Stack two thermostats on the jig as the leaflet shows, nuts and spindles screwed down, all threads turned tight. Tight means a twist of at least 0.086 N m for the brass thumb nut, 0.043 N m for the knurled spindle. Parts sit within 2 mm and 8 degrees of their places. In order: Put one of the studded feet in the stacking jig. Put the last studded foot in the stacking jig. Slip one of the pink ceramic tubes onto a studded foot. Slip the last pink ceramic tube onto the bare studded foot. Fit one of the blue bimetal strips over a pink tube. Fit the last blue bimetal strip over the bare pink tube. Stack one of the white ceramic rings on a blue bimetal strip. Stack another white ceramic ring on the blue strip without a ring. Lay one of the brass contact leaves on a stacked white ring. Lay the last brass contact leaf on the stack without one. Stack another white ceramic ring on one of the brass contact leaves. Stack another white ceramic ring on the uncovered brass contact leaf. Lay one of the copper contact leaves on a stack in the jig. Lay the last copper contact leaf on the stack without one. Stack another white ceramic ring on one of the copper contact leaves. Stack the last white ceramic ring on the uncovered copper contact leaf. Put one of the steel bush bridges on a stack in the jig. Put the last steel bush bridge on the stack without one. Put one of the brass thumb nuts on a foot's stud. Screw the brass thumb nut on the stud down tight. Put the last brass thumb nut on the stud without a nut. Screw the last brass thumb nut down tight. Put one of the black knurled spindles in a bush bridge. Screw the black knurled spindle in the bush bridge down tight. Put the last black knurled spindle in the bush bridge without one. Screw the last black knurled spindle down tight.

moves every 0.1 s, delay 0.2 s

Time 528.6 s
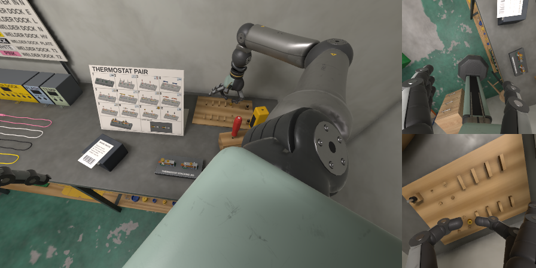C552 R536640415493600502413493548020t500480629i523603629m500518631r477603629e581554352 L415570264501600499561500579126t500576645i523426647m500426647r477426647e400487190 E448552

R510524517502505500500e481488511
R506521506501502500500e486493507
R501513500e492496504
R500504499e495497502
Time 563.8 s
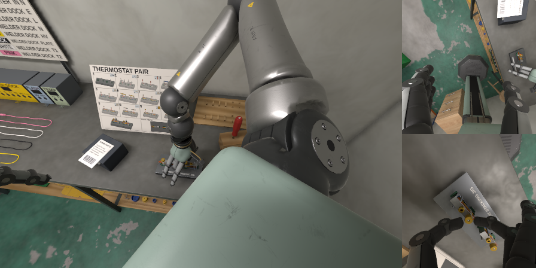C552 R485647327500600500444500417017t500481629i523595635m500516631r477595635e527526364 L415570264501600499561500579126t500576645i523426647m500426647r477426647e401487190 E448552

R501499499501447499500r500505496
R501499499501448499500i500503498
R500499499501447500500r500502498e497498499
R500500499500448500500
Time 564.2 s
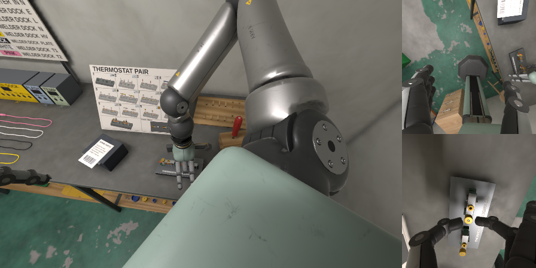C552 R485647327500600500520500402020t500481629i523602630m500518631r477601630e525524363 L415570264501600499561500579126t500576645i523426647m500426647r477426647e401487190 E448552

R501500499501447500500
R501499499501448500500
R501499499501447499500
R500499500501446499500e498498499
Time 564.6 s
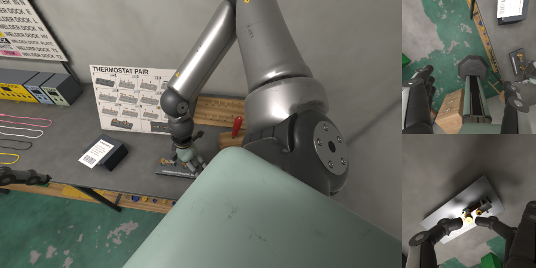C552 R485647327500600500584501445020t500480629i523602630m500518631r477602629e524523363 L415570264501600499561500579126t500576645i523426647m500426647r477426647e401487190 E448552

R500499500501446500500
R500499499500447500500
R500499499500447500500
R500499499501448500500
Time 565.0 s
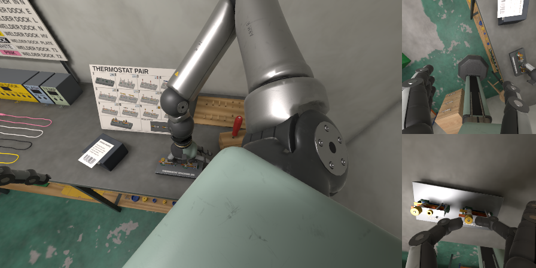C552 R485647327500600500597500522020t500480629i523602630m500518631r477602629e524521362 L415570264501600499561500579126t500576645i523426647m500426647r477426647e401487190 E448552

R500499499501448500500
R500499499501448499500
R500500500501447499500e495498499
R500500499501447500500
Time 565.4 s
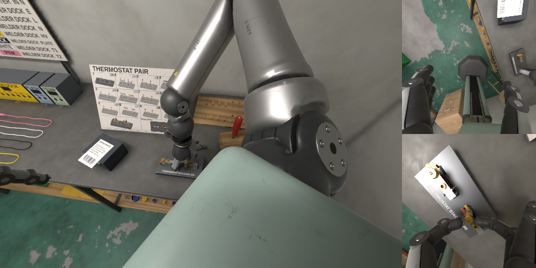C552 R485647327500600500553500585020t500480629i523602630m500518631r477602629e522519361 L415570264501600499561500579126t500576645i523426647m500426647r477426647e401487190 E448552

R501499499500450500500
R501499499500465500500
R500499499500482500500
R500499499500494500500
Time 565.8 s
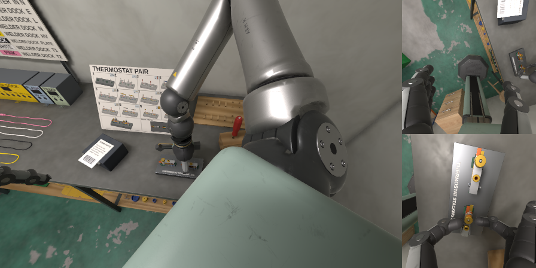C552 R485647327500600500481500598020t500480629i523602630m500518631r477602629e521518360 L415570264501600499561500579126t500576645i523426647m500426647r477426647e401487190 E448552

hold
hold
R501499499500501500500t500502500m500498499
R501499499500502500500t500505500m500495499
R501500499500505500500m500495500
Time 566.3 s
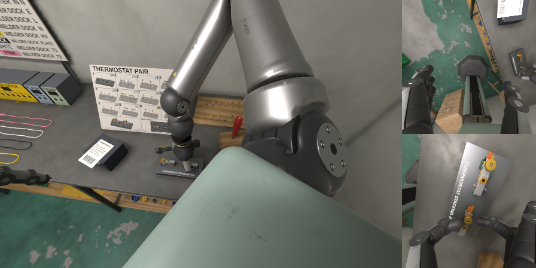C552 R484647328500600500472500596020t500480629i523602630m500518631r477602629e520517360 L415570264501600499561500579126t500576645i523426647m500426647r477426647e401487190 E448552

R501500499500511500500t500504500m500495500
R500499499500528500500t500503500m500495500
R500499499500545500500t500498500m500495500
R501500499500552500500t500501499m500497498
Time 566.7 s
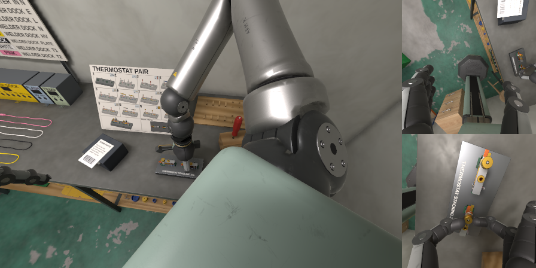C552 R485647328500600500480500598011t500485629i523602630m500513631r477602629e521517360 L415570264501600499561500579126t500576645i523426647m500426647r477426647e401487190 E448552

R501500498500553500500t500502498i500499501m500496497r500499501
R501500498500553501500t500504498i500497502m500496497r500498502e503507503
R501500499499554501500m500496498
R501500499499554501500i500498502r500497503
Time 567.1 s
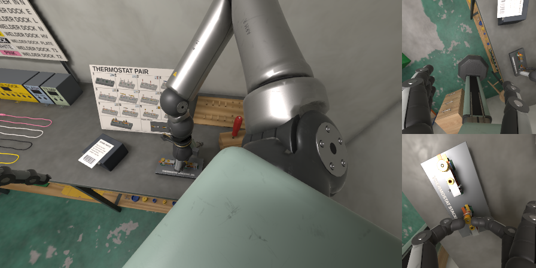C552 R485647327500600500551500586009t500484629i523602630m500511630r477602629e521518361 L415570264501600499561500579126t500576645i523426647m500426647r477426647e401487190 E448552

R500500499500554500500i500496503r500497503
R500499498500554500500m500495498r500496504
R500499499500554500500i500498502r500495504
R500500499499553501500i500499501r500497502e504507502
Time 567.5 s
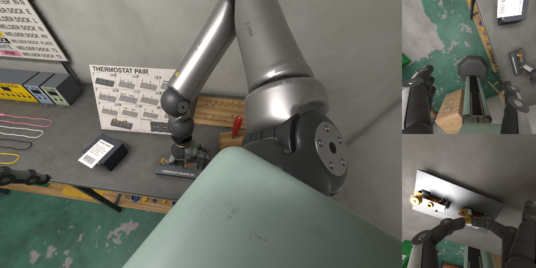C552 R485647327500600500597500523009t500485628i523598633m500511630r477599632e523521362 L415570264501600499561500579126t500576645i523426647m500426647r477426647e401487190 E448552

R500500499499553501500
R500500499500553500500t500504498i500499500m500493497r500498501
R500500499500554500500t500505498i500499501r500497502
R499500499500553501500i500497502m500492496r500496503e503506503
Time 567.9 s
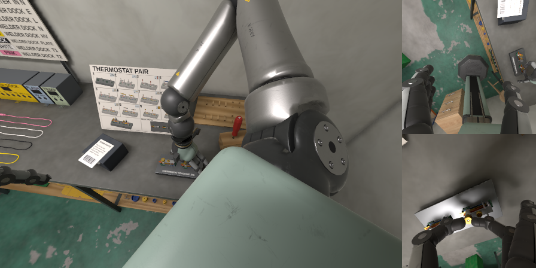C552 R485647327500600500584500446008t500485628i523595635m500511630r477595635e525522363 L415570264501600499561500579126t500576645i523426647m500426647r477426647e401487190 E448552

R499500499499553501500i500496503m500491495r500496503
R500500499499554500500t500506497i500498501m500490495r500496502
R500500499499555500500i500498501m500489494r500496502
R500500499500554500500t500507497i500497502m500488494r500497502
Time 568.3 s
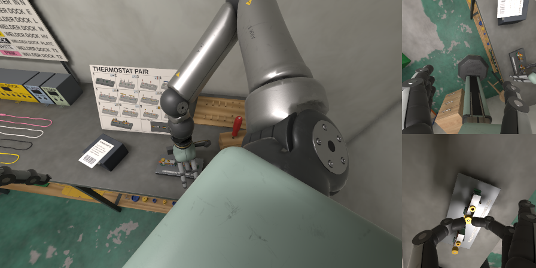C552 R485647327499600500519500402008t500485629i523592637m500511630r477591638e526524364 L415570264501600499561500579126t500576645i523426647m500426647r477426647e401487190 E448552

R500500499500554501500t500508496i500495503m500487493r500497502e503506502
R500500499499554501500
R500500500499551501500t500509495i500496502m500486492r500497502
R500500500500536500500i500496502m500485491r500497502
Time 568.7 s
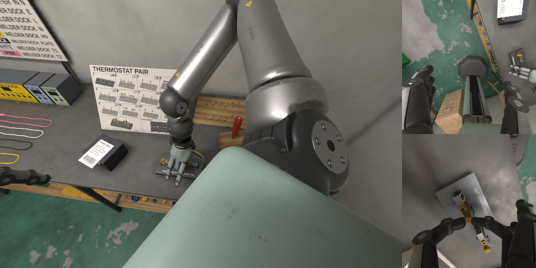C552 R485647327500600501442501419008t500485629i523589639m500511631r477587640e526526364 L415570264501600499561500579126t500576645i523426647m500426647r477426647e401487190 E448552

R500500499500518500500i500495502m500484490r500496502
R500500499500506500500t500510494i500495502
R501500499500502500500i500496502m500483489r500497501
Ri500497502r500497501
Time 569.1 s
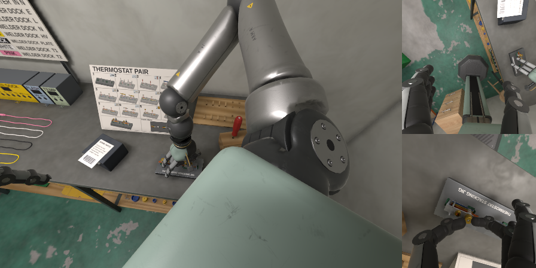C552 R484647327500600501408500460008t500485629i523584642m500511631r477583643e527526364 L415570264501600499561500579126t500576645i523426647m500426647r477426647e401487190 E448552

hold
Rt500508495m500487492
Rt500503499i500500499m500495498r500501500
R500499499500499500500t500499500i500501499m500500501
R500499499500498500500m500501500
R501500499500496500500t500499500
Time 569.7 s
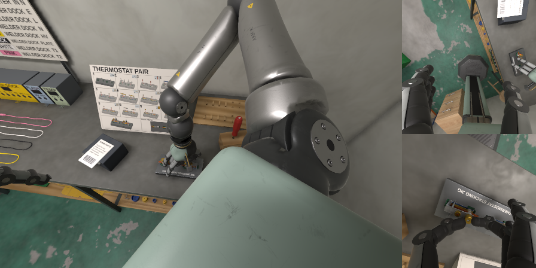C552 R484647327500600501407500462008t500485629i523579645m500511631r477579644e527526364 L415570264501600499561500579126t500576645i523426647m500426647r477426647e401487190 E448552

R501500499500490500500t500498500m500502500
R501499499500482500500t500496500m500504500
R500499499500467500500t500496500m500506500e500500500
R500499499501455500500i500506497r500505497
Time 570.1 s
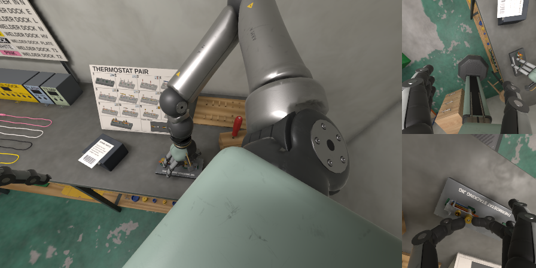C552 R485647327500600500411500455010t500484629i523580644m500512631r477580644e527526364 L415570264501600499561500579126t500576645i523426647m500426647r477426647e401487190 E448552

R501500499501449500500i500512494r500513492
R501499498501447499500i500513492m500501500r500514492
R501499498501446499500i500513492r500513492e496498499
R500499499501448500500i500511492r500510492
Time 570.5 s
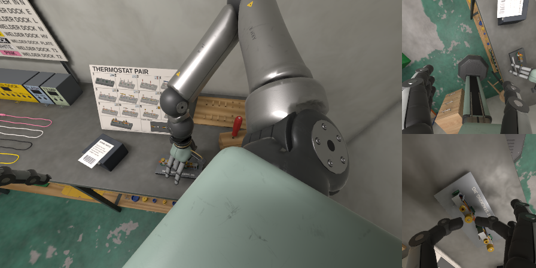C552 R485647327500600500452500412019t500481629i523585641m500518631r477585641e526525364 L415570264501600499561500579126t500576645i523426647m500426647r477426647e401487190 E448552

R500500500500448500500i500508494
R501499500500448500500
R501499499501447500500i500503497
R501499498501448500500r500507494e495498498
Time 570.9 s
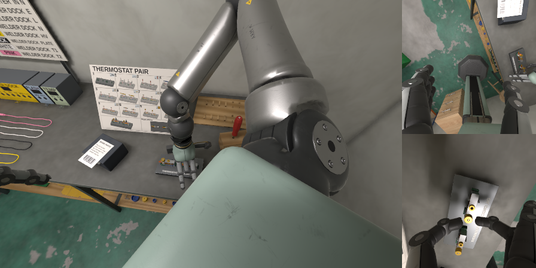C552 R485647327500600500530500405020t500480629i523600632m500518631r477598633e525524363 L415570264501600499561500579126t500576645i523426647m500426647r477426647e401487190 E448552

R500499499501447499500
R500499500501446499500i500503497r500504496
R500499500501447500500e498498499
R501499499501448500500
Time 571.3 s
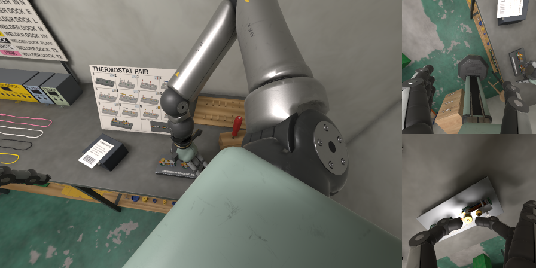C552 R485647327500600500589500454020t500480629i523600632m500518631r477602630e524522363 L415570264501600499561500579126t500576645i523426647m500426647r477426647e401487190 E448552

R501500499501447500500
R500500499500448500500
R500499499500447499500
R500499499501448499500e496498499
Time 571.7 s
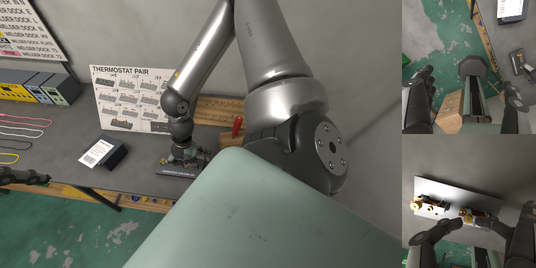C552 R485647327500600501595500532020t500480629i523600632m500518631r477602629e523521362 L415570264501600499561500579126t500576645i523426647m500426647r477426647e401487190 E448552

R500499500501448500500
R500499499501447500500
R500499499501447500500
R500499499500451499500
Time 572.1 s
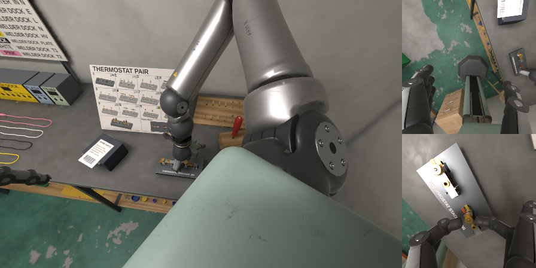C552 R485647327500600500544500590020t500480629i523600632m500518631r477602629e522519361 L415570264501600499561500579126t500576645i523426647m500426647r477426647e401487190 E448552

R500499499500465499500
R501499499500482500500
R501500499500494500500
hold
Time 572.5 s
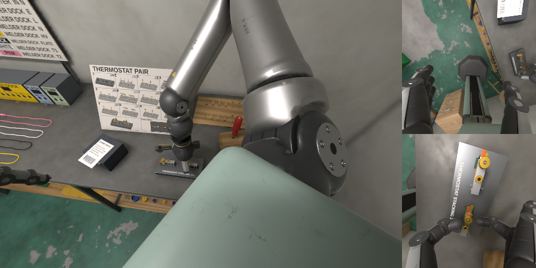C552 R484647328500600500477500597020t500480629i523600632m500518631r477602629e520517360 L415570264501600499561500579126t500576645i523426647m500426647r477426647e401487190 E448552

R501499499500500500500
hold
Rt500502500i500503497m500498500
R500499499500501500500t500505500m500495500
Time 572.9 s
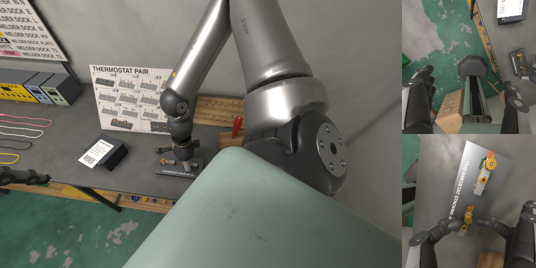C552 R485647328500600500472500596020t500480629i523600632m500518631r477602629e520517360 L415570264501600499561500579126t500576645i523426647m500426647r477426647e401487190 E448552

R500500499500503500500m500495500
R500500499500505500500t500504500i500503497m500495500
R501499499500511500500t500503500m500495500
R501499499500526501500t500498500m500495500
